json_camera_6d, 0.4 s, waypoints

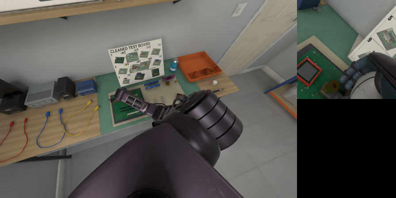R -201 -20 769, 0 47 88, -30 -84 45, 19, tips 13 23 104, 20 56 105, 5 53 104, -8 34 55, -18 33 50. Base. Head -42 62. Camera 728, 0 -47 -88
{"arm": {"position": [-0.201, -0.020, 0.769], "rotation": [-0.953, 0.266, -0.143, -0.302, -0.840, 0.451], "gripper": 0.019, "thumb": [0.013, 0.023, 0.104], "index": [0.020, 0.056, 0.105], "middle": [0.005, 0.053, 0.104], "ring": [-0.008, 0.034, 0.055], "little": [-0.018, 0.033, 0.050]}, "base": [0.000, 0.000, 0.000], "head": [-0.732, 1.077]}

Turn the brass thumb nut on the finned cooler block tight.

{"arm": {"position": [-0.230, -0.016, 0.767], "rotation": [-0.954, 0.265, -0.141, -0.301, -0.839, 0.453], "gripper": 0.019, "thumb": [0.012, 0.023, 0.104], "index": [0.020, 0.055, 0.106], "middle": [0.005, 0.055, 0.105], "ring": [-0.008, 0.034, 0.055], "little": [-0.017, 0.033, 0.050]}, "base": [0.000, 0.000, 0.000], "head": [-0.731, 1.077]}
